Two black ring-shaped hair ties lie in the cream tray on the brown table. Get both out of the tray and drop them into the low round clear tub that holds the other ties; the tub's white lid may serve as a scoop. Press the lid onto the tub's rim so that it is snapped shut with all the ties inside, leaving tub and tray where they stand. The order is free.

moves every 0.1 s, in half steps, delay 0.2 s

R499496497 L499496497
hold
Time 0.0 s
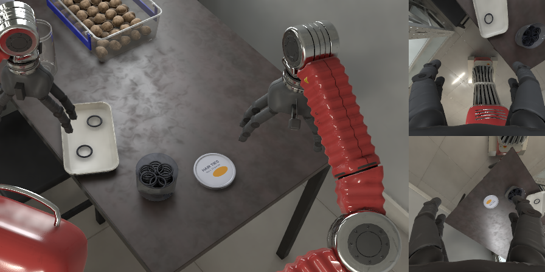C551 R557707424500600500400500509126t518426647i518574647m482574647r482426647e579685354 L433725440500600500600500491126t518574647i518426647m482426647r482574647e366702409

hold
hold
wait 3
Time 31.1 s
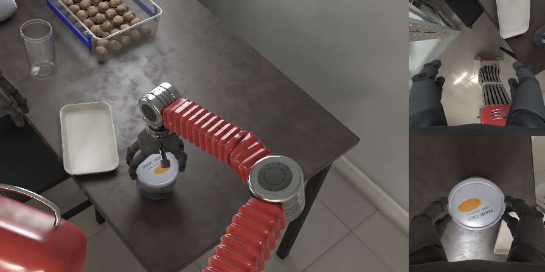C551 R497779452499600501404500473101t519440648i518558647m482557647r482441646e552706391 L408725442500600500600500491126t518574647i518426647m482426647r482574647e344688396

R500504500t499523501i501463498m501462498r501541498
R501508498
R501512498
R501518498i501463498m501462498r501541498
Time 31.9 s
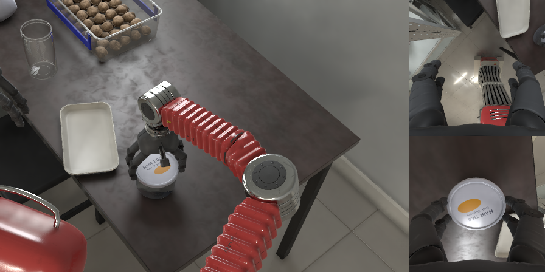C551 R497780452500600501404500473102t519440647i518558647m482557647r482441646e550706391 L408725441500600500600500491126t518574647i518426647m482426647r482574647e344688396

hold
R501508498r500539498
R501496498
R500492500
R501488498
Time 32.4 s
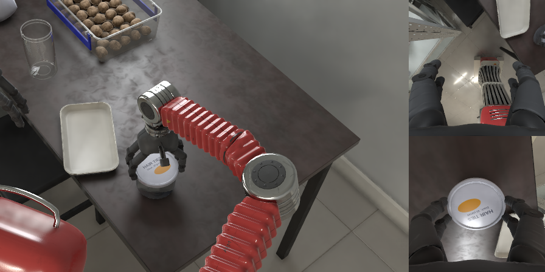C551 R497780452500600500404500473101t519440647i518557647m482557647r482441646e550706391 L408725442500600500600500491126t518574647i518426647m482426647r482574647e344688396

R499488497
hold
hold
hold
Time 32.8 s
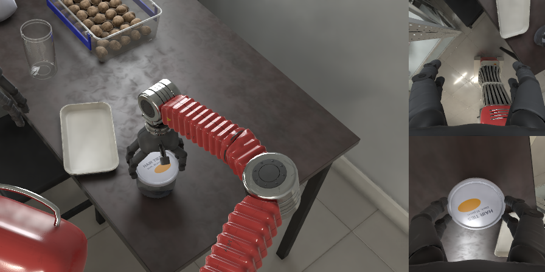C551 R497778452500600500404500473101t519440647i518557647m482557647r482441646e550705391 L408725442500600500600500491126t518574647i518426647m482426647r482574647e344688396

R502502494
R502506489
R504504491
hold
hold
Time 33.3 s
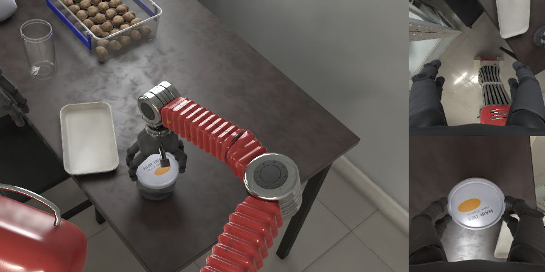C551 R497780451500600500404500473101t519440647i518557647m482557647r482441646e551705391 L408725442500600500600500491126t518574647i518426647m482426647r482574647e344688396

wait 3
R498500499
hold
hold
Rt500516502i500474500m500474500r500526501
Rt500506501i500491501m500491501r500510501
Rt500499500i500501500m500501500r500500501
Rr500500501
Ri500501500m500501500r500500501
Rt499500500r500501500
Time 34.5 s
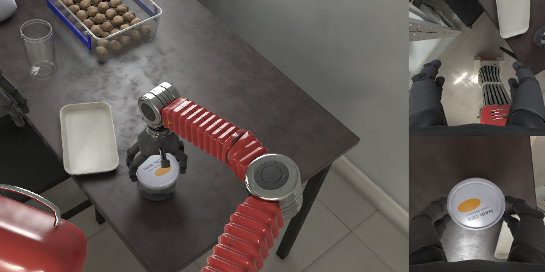C551 R497780451500600500404500473106t519438647i518559647m482559647r482438647e551706391 L408725442500600500600500491126t518574647i518426647m482426647r482574647e344688396

Rt500498500i500502501m500503501r500498500
Rt500494499i500507500m500507500r500494499
Rt500492500i500510500m500510500r500490500
Rt500491500i500510500m500510500
R501492498t500494500i500508499m500508499r500493500
R501482498i500504500m500504500
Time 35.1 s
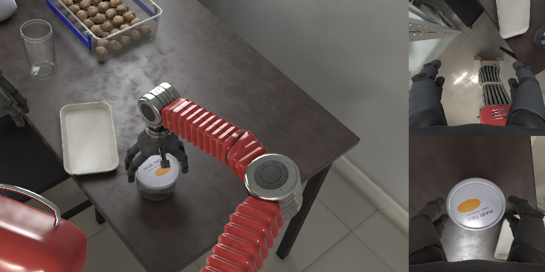C551 R497780451500600500404500473121t519430647i518568647m482568647r482430646e551706391 L408725442500600500600500491126t518574647i518426647m482426647r482574647e344688396

R499464497t500499500
R499440497i500501500m500501500
R500422500
R500416500
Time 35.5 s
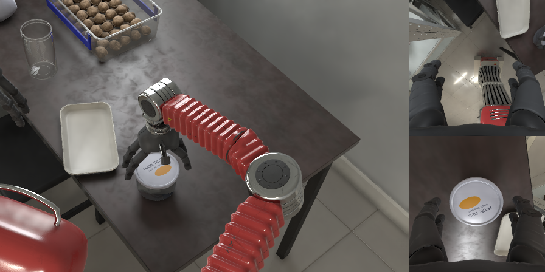C551 R497773451500600500404500473126t519426647i518574647m482574647r482425646e551703390 L408725442500600500600500491126t518574647i518426647m482426647r482574647e344688396

R499424497
R499434497
R498448499
R498464499
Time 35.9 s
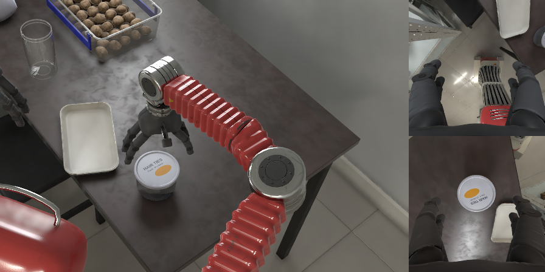C551 R497759451500600500404500473126t519426647i518574647m482574647r482425646e551697389 L408725442500600500600500491126t518574647i518426647m482426647r482574647e344688396

R501478498
R501490498
hold
hold
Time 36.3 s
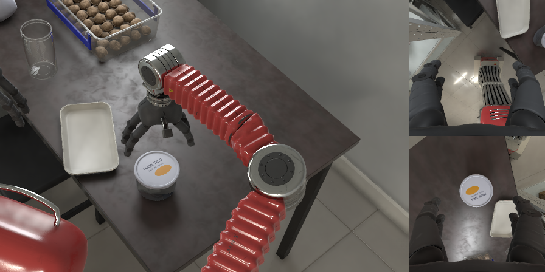C551 R497753451500600500404500473126t519426647i518574647m482574647r482425646e550694388 L408725442500600500600500491126t518574647i518426647m482426647r482574647e344688396

hold
hold
hold
hold
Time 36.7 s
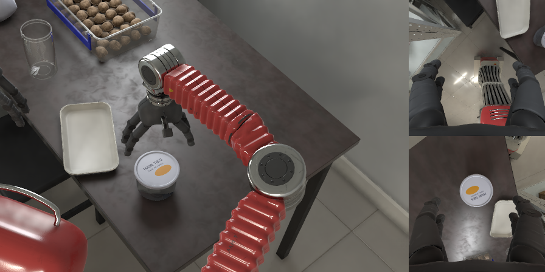C551 R497752451500600500404500473126t519426647i518574647m482574647r482425646e550694388 L408725442500600500600500491126t518574647i518426647m482426647r482574647e344688396

hold
hold
hold
hold
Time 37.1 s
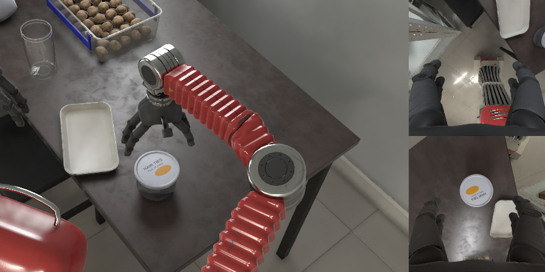C551 R497753451500600500404500473126t519426647i518574647m482574647r482425646e550694388 L408725442500600500600500491126t518574647i518426647m482426647r482574647e344688396

done
